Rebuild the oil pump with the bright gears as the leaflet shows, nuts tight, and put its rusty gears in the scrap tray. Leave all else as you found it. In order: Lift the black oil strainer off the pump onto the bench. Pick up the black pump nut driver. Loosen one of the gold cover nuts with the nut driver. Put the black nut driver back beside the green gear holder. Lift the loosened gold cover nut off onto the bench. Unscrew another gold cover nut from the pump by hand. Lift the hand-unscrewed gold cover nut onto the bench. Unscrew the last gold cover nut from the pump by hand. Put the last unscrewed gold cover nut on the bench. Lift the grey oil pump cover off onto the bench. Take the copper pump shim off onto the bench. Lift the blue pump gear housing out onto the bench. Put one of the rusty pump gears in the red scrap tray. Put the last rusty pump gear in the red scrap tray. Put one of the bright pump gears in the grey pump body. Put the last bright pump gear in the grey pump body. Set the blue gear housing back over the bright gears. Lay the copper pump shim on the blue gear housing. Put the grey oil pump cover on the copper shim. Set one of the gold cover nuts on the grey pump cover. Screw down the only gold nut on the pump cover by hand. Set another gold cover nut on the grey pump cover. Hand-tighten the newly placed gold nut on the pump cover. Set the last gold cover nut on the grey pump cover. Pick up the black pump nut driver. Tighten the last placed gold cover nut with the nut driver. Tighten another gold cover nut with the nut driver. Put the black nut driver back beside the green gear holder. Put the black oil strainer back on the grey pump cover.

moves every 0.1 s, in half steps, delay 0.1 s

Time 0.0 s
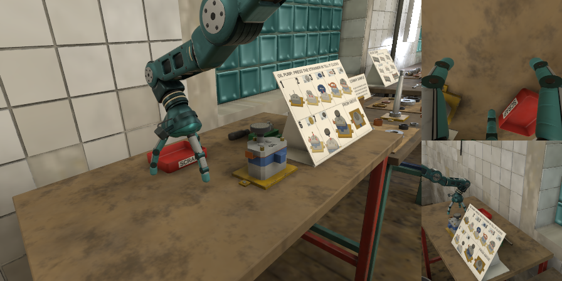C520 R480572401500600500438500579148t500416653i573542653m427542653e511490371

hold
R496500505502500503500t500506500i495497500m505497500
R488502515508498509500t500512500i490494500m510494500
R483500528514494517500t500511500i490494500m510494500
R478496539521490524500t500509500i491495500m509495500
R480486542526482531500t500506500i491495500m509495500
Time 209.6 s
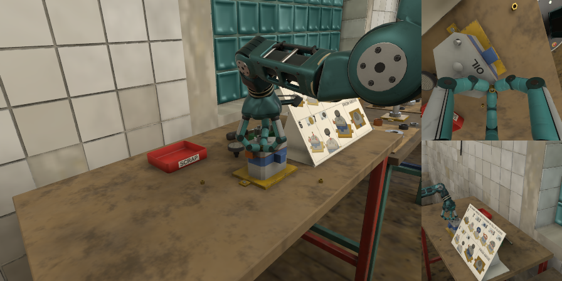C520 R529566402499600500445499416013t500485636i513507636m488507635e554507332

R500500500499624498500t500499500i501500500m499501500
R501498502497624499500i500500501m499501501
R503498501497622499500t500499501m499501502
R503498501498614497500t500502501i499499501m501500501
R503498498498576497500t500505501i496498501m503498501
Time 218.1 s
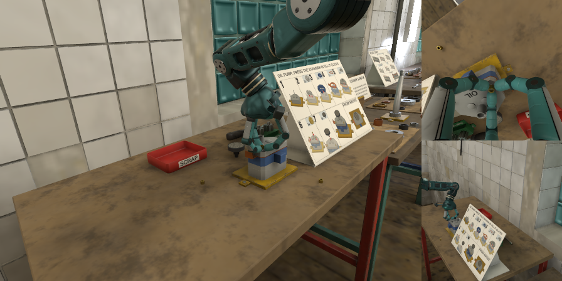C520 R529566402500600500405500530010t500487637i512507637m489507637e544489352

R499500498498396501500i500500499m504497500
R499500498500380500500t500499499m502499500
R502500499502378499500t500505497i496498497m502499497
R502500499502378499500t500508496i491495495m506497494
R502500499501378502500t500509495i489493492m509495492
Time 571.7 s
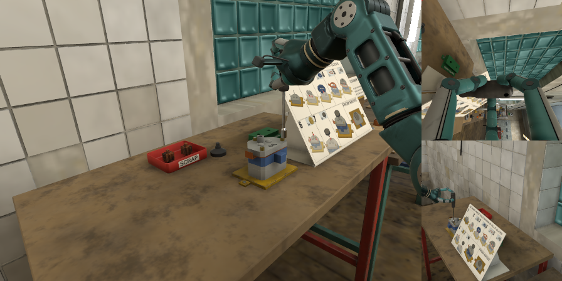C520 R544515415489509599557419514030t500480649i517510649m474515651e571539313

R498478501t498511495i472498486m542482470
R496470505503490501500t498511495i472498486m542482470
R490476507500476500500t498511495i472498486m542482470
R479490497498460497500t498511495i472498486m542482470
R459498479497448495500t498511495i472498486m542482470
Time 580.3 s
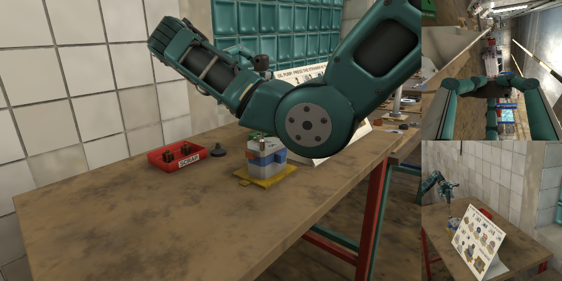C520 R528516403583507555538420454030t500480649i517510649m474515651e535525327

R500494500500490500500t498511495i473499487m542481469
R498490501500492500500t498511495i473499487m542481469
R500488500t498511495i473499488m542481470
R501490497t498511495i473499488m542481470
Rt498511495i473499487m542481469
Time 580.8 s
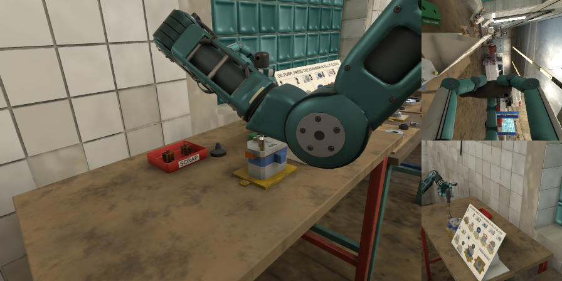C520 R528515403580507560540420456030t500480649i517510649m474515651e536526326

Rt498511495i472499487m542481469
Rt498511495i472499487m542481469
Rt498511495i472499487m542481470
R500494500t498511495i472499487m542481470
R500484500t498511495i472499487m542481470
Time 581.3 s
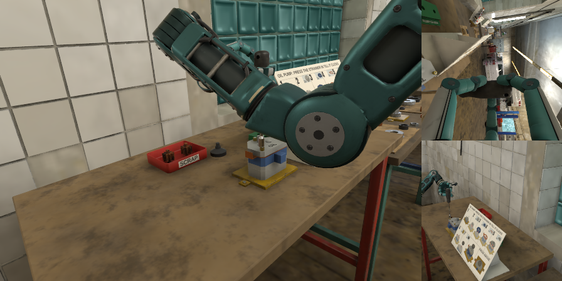C520 R528514403580507560540420456030t500480649i517510649m474515651e536526326

R500474500t498511495i472499487m542481470
R500468500t498511495i472499487m542481470
R500470500t498511495i472499487m542481470
R500478500t498511495i472499487m542481470
R500488500t498511495i472499487m542481470
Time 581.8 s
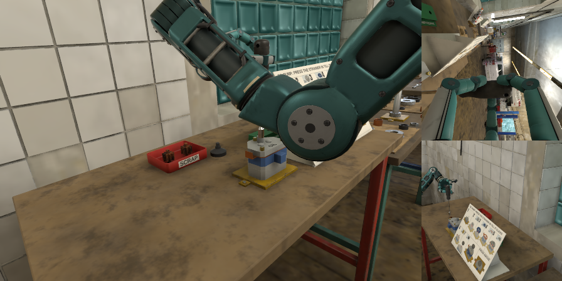C520 R528508403580507560540420456030t500480649i517510649m474515651e534524328

R500494500t498511495i472499487m542481470
Rt498511495i472499487m542481470
Rt498511495i472499487m542481470
Rt498511495i472499487m542481470
Rt498511495i472499487m542481470 B503500500
Rt498511495i472499487m542481470 B511500500
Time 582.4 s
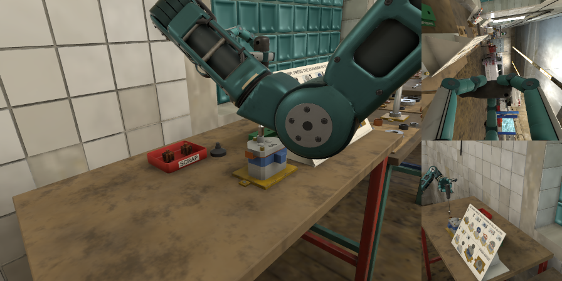C520 R528507403580507560540420456030t500480649i517510649m474515651e533524328

Rt498511495i472499487m542481470 B523500500
Rt498511495i472499487m542481470 B535500500
Rt498511495i472499487m542481470 B546500500
Rt498511495i472499487m542481470 B556500500
Rt498511495i472499487m542481470 B563500500
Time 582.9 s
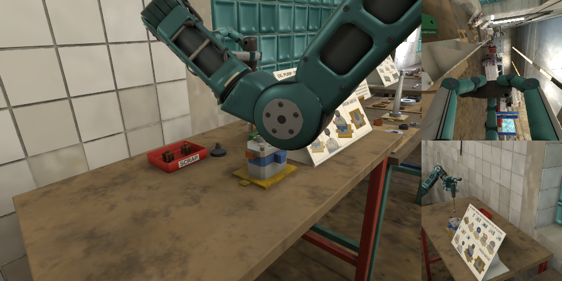C520 R519507416580507560540420456030t500480649i517510649m474515651e523524343

Rt498511495i472499487m542481470 B568500500
Rt498511495i472499487m542481470 B569500500
Rt498511495i472499487m542481470 B570500500
Rt498511495i472499487m542481470 B567500500
Rt498511495i472499487m542481470 B561500500
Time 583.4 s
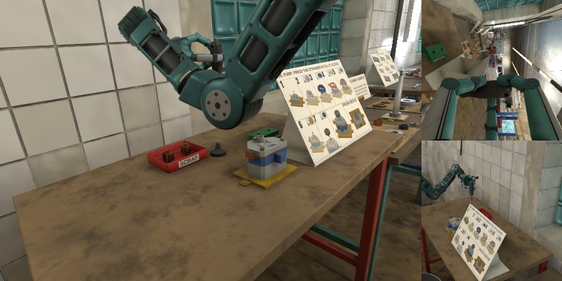C520 R499507445580507560540420456030t500480649i517510649m474515651e503524372

Rt498511495i472499487m542481470 B554500500
Rt498511495i472499487m542481470 B545500500
Rt498511495i472499487m542481470 B535500500
Rt498511495i472499487m542481470 B522500500
Rt498511495i472499487m542481470
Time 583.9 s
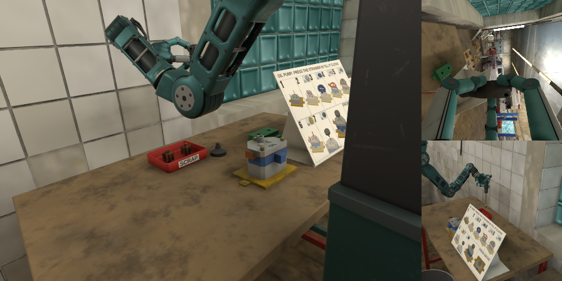C520 R485507465580507560540420456030t500480649i517510649m474515651e491524390

Rt498511495i472499487m542481470
Rt498511495i472499487m542481470
Rt498511495i472499487m542481470
Rt498511495i472499487m542481470
Rt498511495i472499487m542481470
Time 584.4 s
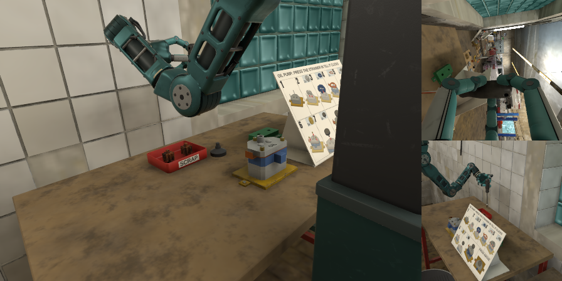C520 R485507464580507560540420456030t500480649i517510649m474515651e491524390

Rt498511495i472499487m542481470
Rt498511495i472499487m542481470
Rt498511495i472499487m542481470
Rt498511495i472499487m542481470
Rt498511495i472499487m542481470
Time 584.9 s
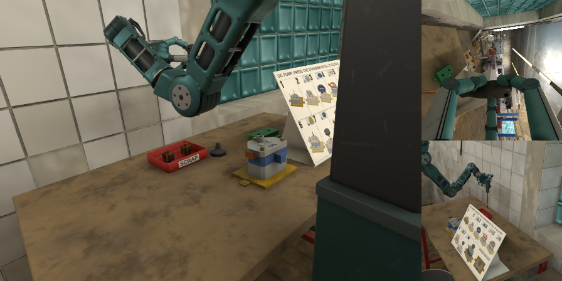C520 R485507465580507560540420456030t500480649i517510649m474515651e491524390

R506502505498500497500t498511495i472499487m542481470
R519504514494500492500t498511495i472499487m542481470
R538508527489498483500t498511495i472499487m542481470
R552510542482496474500t498511495i472499487m542481470
R558512553476490465500t498511495i472499487m542481470
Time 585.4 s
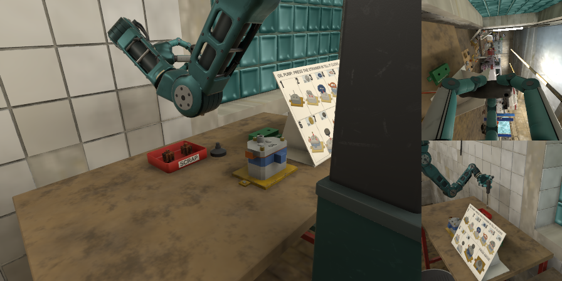C520 R490508469580504560534414461030t500480649i517510649m474515651e494525392

R552514559470484460500t498511495i472499487m542481470
R540516560466478458500t498511495i472499487m542481470
R528516556464476457500t498511495i472499487m542481470
R519520553465472459500t498511495i472499487m542481470
R510522551464470461500t498511495i472499487m542481470
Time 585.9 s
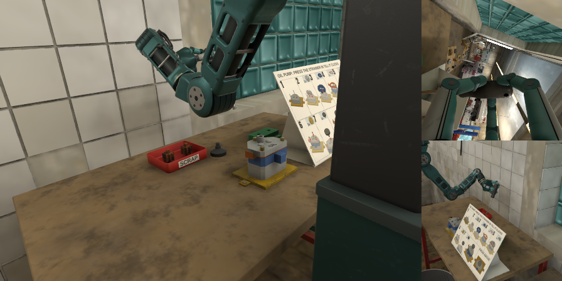C520 R500512484568495573504401490030t500480649i517510649m474515651e501527396

R505526547463470463500t498511495i472499487m542481470
R500528543463470463500t498511495i472499487m542481470
R498532540464468464500t498511495i472499487m542481470
R496536537462466465500t498511495i472499487m542481470
R494538533460466466500t498511495i472499487m542481470
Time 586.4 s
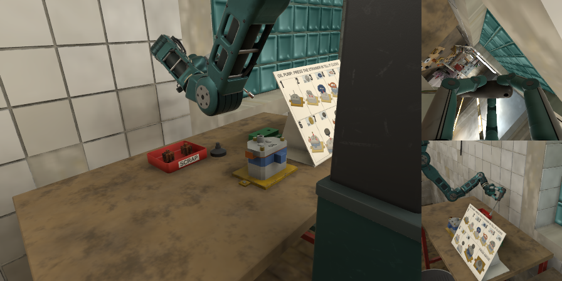C520 R501519496545503589471406518030t500480649i517510649m474515651e505527398

R493540529460466466500t498511495i472499487m542481470
R494544526461466468500t498511495i472499487m542481470
R495548521461466468500t498511495i472499487m542481470
R496550515461464468500t498511495i472499487m542481470
R498550511461464471500t498511495i472499487m542481470
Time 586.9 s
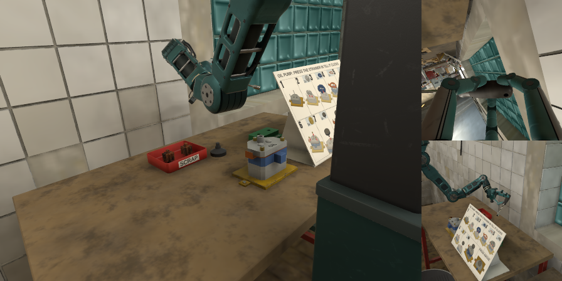C520 R498531503521526594438429533030t500480649i517510649m474515651e508526401

R500552507461464471500t498511495i472499487m542481470
R502552503461466471500t498511495i472499487m542481470
R504554499459464472500t498511495i472499487m542481470
R509554496458464473500t498511495i472499487m542481470
R513556491458464473500t498511495i472499487m542481470
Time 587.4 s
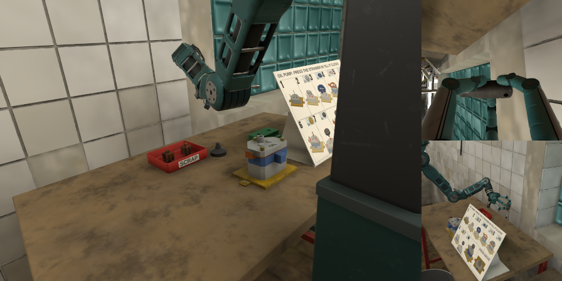C520 R498546504502555583414459529030t500480649i517510649m474515651e510525404

R517556486458466473500t498511495i472499487m542481470
R522554483457466476500t498511495i472499487m542481470
R529552483455466477500t498511495i472499487m542481470
R536554478454466478500t498511495i472499487m542481470
R544552475452468479500t498511495i472499487m542481470
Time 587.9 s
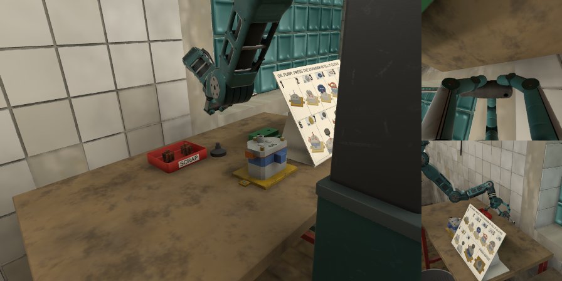C520 R504561499495583555401487511030t500480649i517510649m474515651e513523409

R550550474453472481500t498511495i472499487m542481470
R554546473453478484500t498511495i472499487m542481470
R551542472457482486500t498511495i472499487m542481470
R545534474462486490500t498511495i472499487m542481470
R535528476471490493500t498511495i472499487m542481470
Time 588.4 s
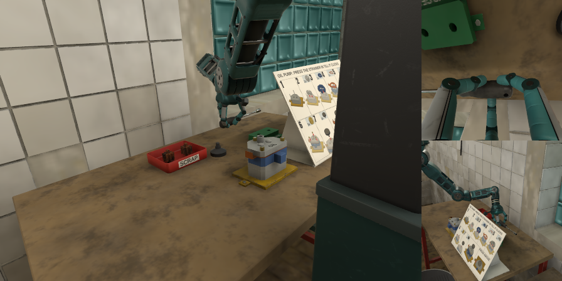C520 R516574491499599517400501491030t500480649i517510649m474515651e517517417

R525520480479494495500t498511494i472499487m542481469
R514520485485496496500t498511494i472499487m542481469
R507518493t498511494i472499487m542481469
R502520496t498511495i472499487m542481470
R501520497t498511495i472499487m542481470
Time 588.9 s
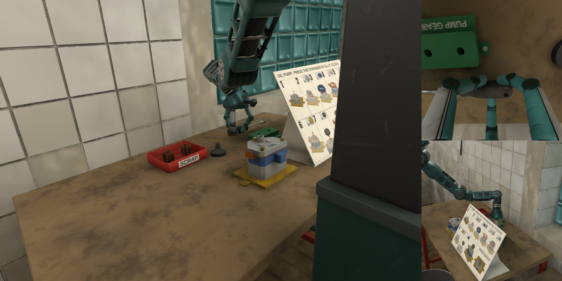C520 R521580487502600502401502487030t500480649i517510649m474515651e518515420

R499518498t498511495i472499487m542481470
R500514500t498511495i472499487m542481470
R500510500t498511495i472499487m542481470
Rt498511495i472499487m542481470
Rt498511495i472499487m542481470
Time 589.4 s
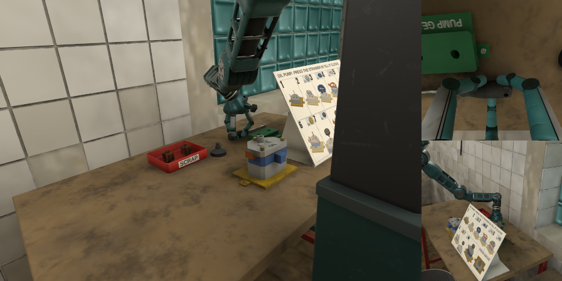C520 R521584487502600502401502487030t500480649i517510649m474515651e518515420

Rt498511495i472499487m542481470
Rt498511495i472499487m542481470
Rt499506498i487497495m524489489
Rt500499500i499500500m501500500
Ri501500500m499500500
Rt500498500i501501500
Rt500498500i502501500m500500499
Rt500497500i503501500m500500499
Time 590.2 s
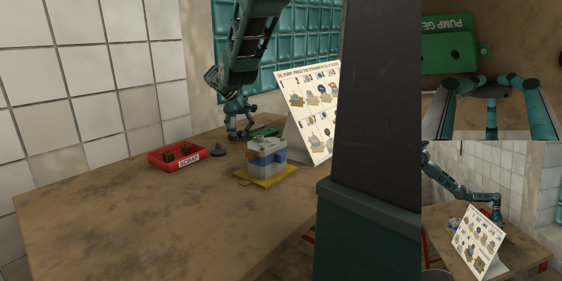C520 R522583487502600502401503487034t500479650i518511649m471517651e518515420

Rt500488501i510506501m495503500
Rt500488502i513508503m493504501
Ri512507503
Rt500496502i505503502m499501501
Rt500498501m502499501
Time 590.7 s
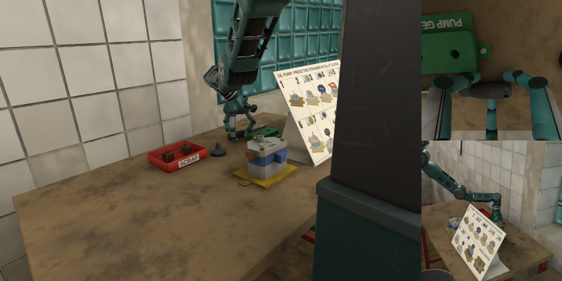C520 R521583487502600502401503487058t500466651i531518652m464521652e518515420

Rm504498500
Rt500499500m504498500
hold
hold
R500494500t500497500i503502500m498501500
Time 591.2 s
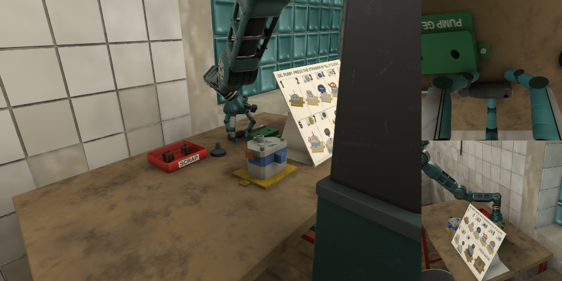C520 R521583487502600502401503487056t500464652i531518652m468518652e518515420

R500486500
R500478500
R500472500t500499500
R500472500
R500476500
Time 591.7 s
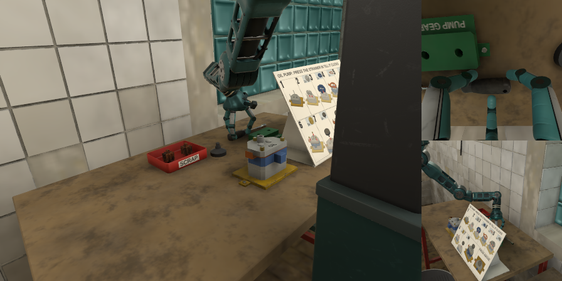C520 R521579487502600502401503487061t500461652i534520652m466519652e518516419

R500484500
R500490500
R500494500
hold
hold
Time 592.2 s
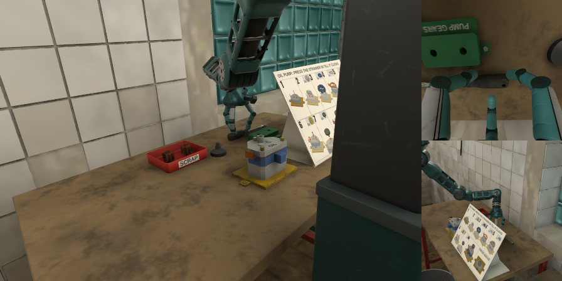C520 R521576487502600502401503487062t500461652i534520652m466519652e518516419

hold
Rt500497501i502501501m498501501
Rt500487503i511506503m488507503
Rt500471503i525514503m475515503
Rt500464500i533519500m467519500
Rt500470497i528516497m472516497
Rt500482497
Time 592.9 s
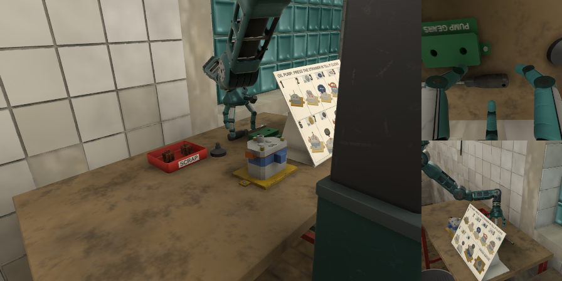C520 R521576487502600502401503487127t500428655i562536656m438536656e518516419

Rt500491498
hold
Rt500499500
Rt500501500
R497500499t500510500i496497500m504497500
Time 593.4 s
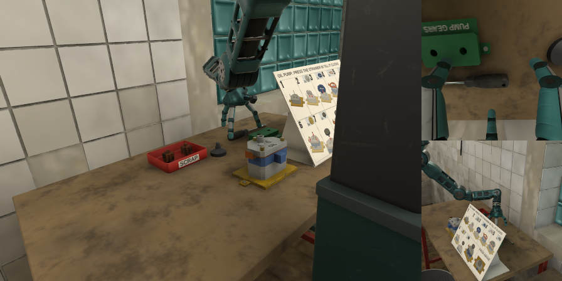C520 R521576487502600502401503487148t500415653i573542653m428542653e518516419

R494500499t500513500i491495500m509495500
R492498498498498501500t500511500i490494500m510494500
R491498497t500508499i491495499m509495499
R491498497500498500500t500505500i491495500m509495500
R489498495500498500500t500504500i491495500m510494500
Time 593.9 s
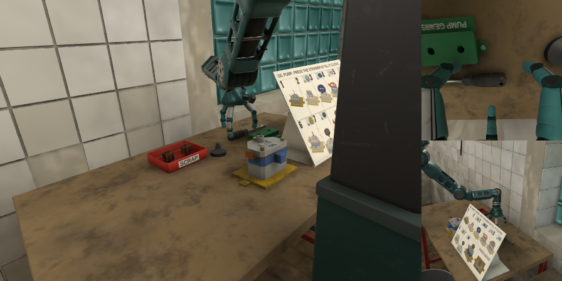C520 R520575486502600502401502486120t500431652i559534653m441534652e517516419

R487498495500496500500t500505500i490494500m510494500
R484496494500496500500t500507500i490494500m510494500
R481496494500496500500t500508500i490494500m510494500
R480496492500496500500t500508500i490494500m510494500
R479498490t500508500i490494498m510494497
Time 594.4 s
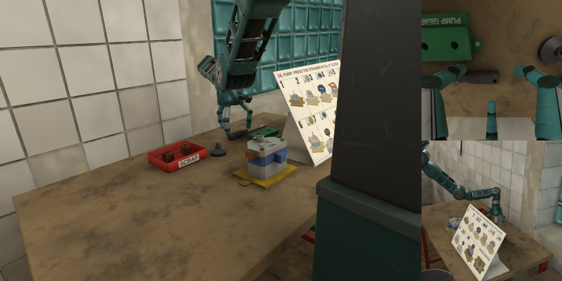C520 R515574485502600502402502483090t500441653i544526653m456525653e515517417

R477496491500496500500t500508500i490494493m510494492
R476496492498494501500t500508500i490494489m510494488
R474496491t500510499i489494486m511494487
R472494490500496500500t500512493i490494490m510494491
R471494489500494500500t500512490i491495495m509495496
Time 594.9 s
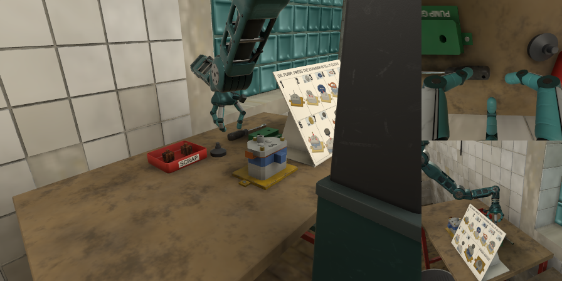C520 R509573482502600501402502479054t500456651i527516638m473516638e512517416

R471494489498494501500t500511487i492495499m508495499
R469494490498496501500t500512490i495497500m505497500
R469494490498496501500t500510494i495497500m504497500
R469494490500494500500t500507498
R472494490t500505499
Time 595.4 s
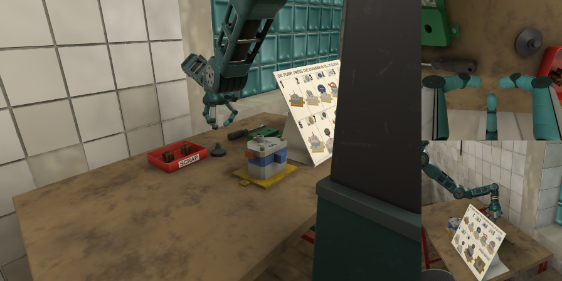C520 R501572480501600501403501474030t500473637i518511637m482511637e509518414

R474496491498496501500t500504500
R474496491498496501500t500503499i499499499m501499499
R474496491498496501500t500504498i496498497m504498497
R477494491500496500500t500502500i500500499m500500499
R478496493500496500500t500501500i499499499m502499499
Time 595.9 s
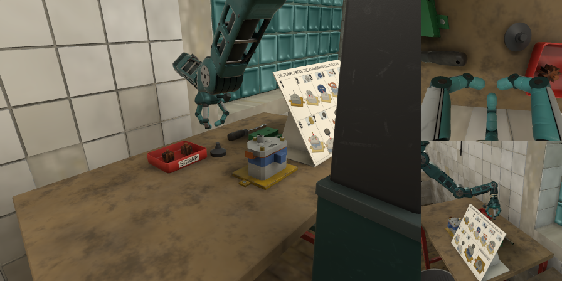C520 R495571477501600500404501471022t500479635i516509635m484509635e506517413

R480496492500496500500t500501501i502501501m498501501
R481496494498496501500
R481496494498496501500
R482498495500496500500
R484498494500496500500
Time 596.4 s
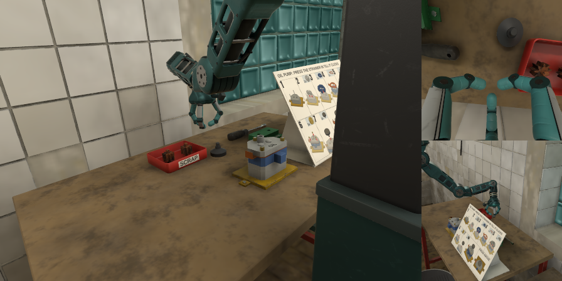C520 R490570476501600500405500467023t500480636i517510636m483510636e504517412

R487498495500496500500
R488498496
R489498495500498500500
R491498497
R493498497500498500500
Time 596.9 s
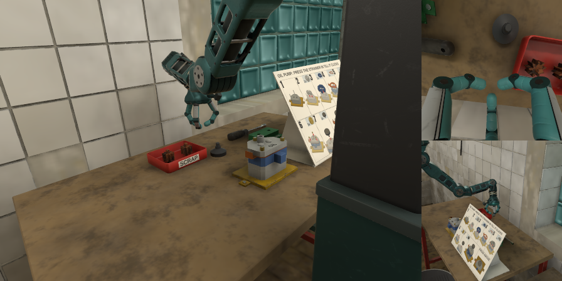C520 R487569475501600500406501465023t500480636i517510636m482510636e502517411

R494498499
R496500498
R496500498500498500500
R496498498
R496498498
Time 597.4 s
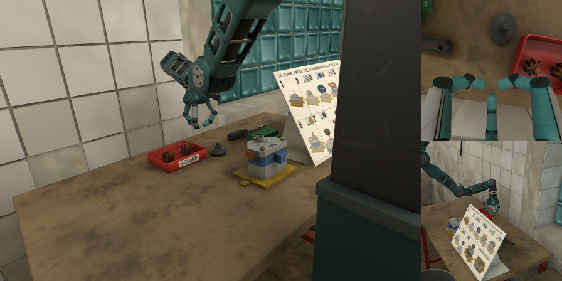C520 R485569474501600500407501464023t500480636i517510636m482510636e502517411

hold
hold
hold
B496500500
B483500500
B467500500
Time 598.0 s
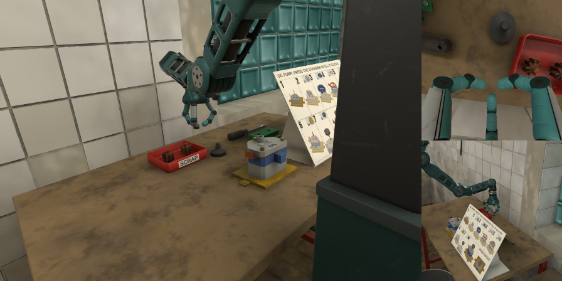C520 R485569474501600500407501464023t500480636i517510636m482510636e503517409

R503496493501500502500 B454500500
R508492490 B450500500
B455500500
B468500500
B485500500
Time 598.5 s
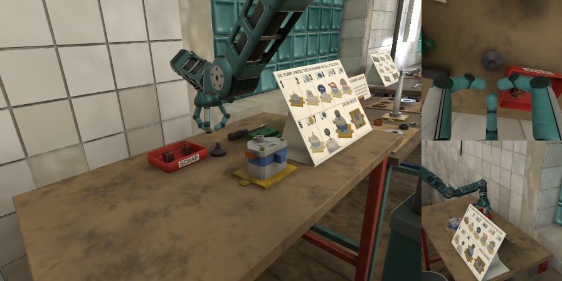C520 R499568454500600501407500464024t500480636i517510636m482510636e516517391

R491508511
hold
hold
hold
hold
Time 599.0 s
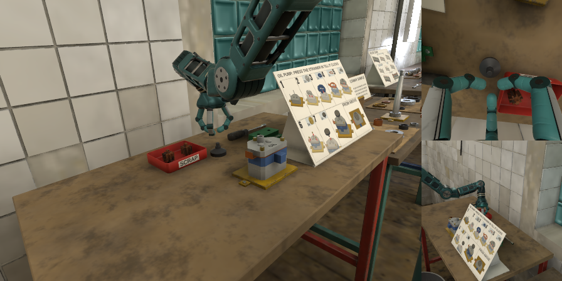C520 R499569454500600500407500464024t500480636i517510636m482510636e516517391

hold
hold
R498504504
R499512503
R502518499
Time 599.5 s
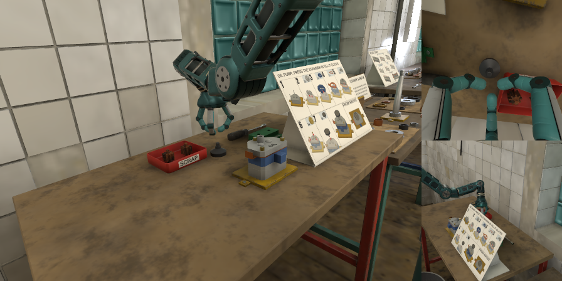C520 R499569454500600500407500464024t500480636i517510636m482510636e516517391

R503520498
R502518499
R498512501499500498500
R498508501
hold
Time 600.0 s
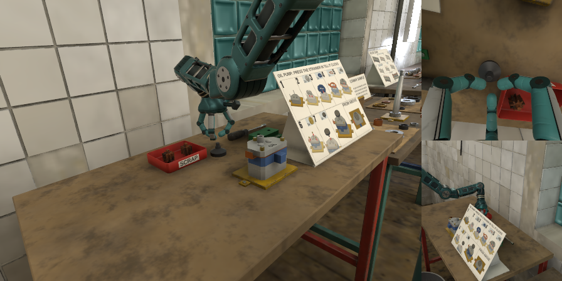C520 R499574454501600499407501464024t500480636i517510636m482510636e516517391

hold
hold
hold
R507508500501500502500
R513518501
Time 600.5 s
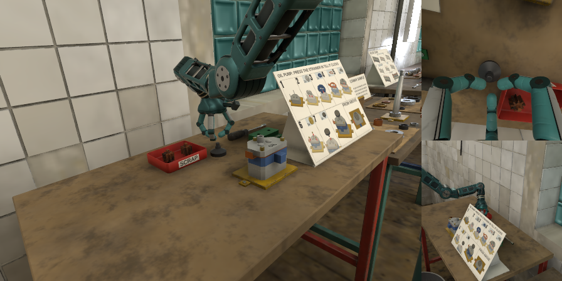C520 R499574454501600500407501464024t500480636i517510636m482510636e516517390

R513528501
R506530501
R502526499
R500518500
hold
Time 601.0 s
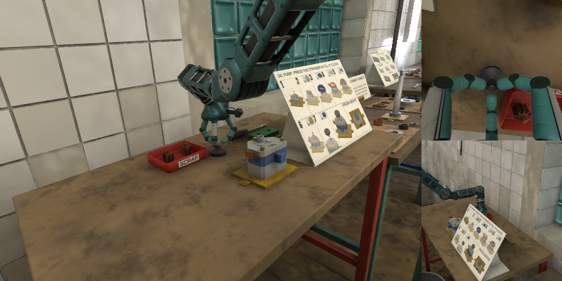C520 R501580454500600500407500464024t500480636i517510636m482510636e517518390

hold
R500500500
Rt500505500i496498500m504498500
hold
Rt500505500
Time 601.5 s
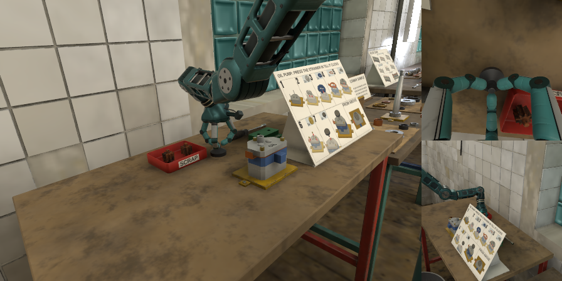C520 R501581454500600500407500464018t500484636i515509636m485509636e517518390

Rt500504500i496498500m504498500
Rt500504500i496498500m504498500
Rt500504500
Rt500499500m500500501
Rt500506495i492495493m509495493
Rt500513490i483490485m517490485
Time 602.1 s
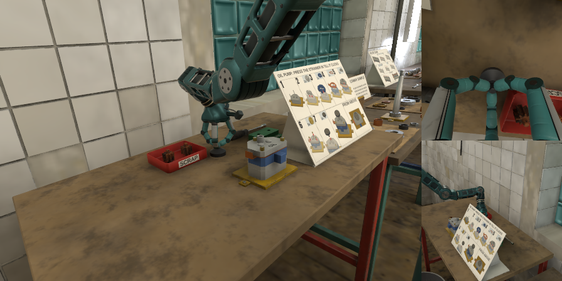C520 R501581454500600500407500464010t500487637i512507637m488507637e517518390

Rt500518486i478487478m522487478
Rt500515488
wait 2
Rm521488480
hold
R499498503
hold
